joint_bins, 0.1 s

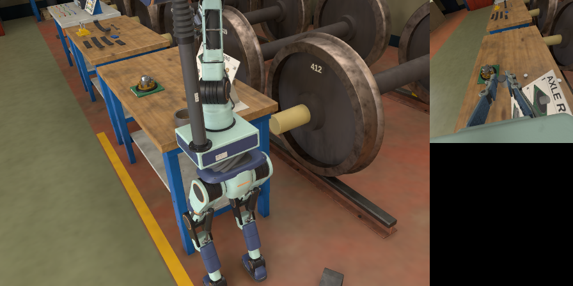R joints 41 18 19 104 66 26 91, 668 -153 1169, 80 16 -57, 19 -98 0, 23. Torso joints 373. Base. Camera -1102 557 1730, 76 -36 -55, -48 -87 -9

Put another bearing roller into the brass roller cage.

116 136 125 117 118 125 140 1 128 128 128 128
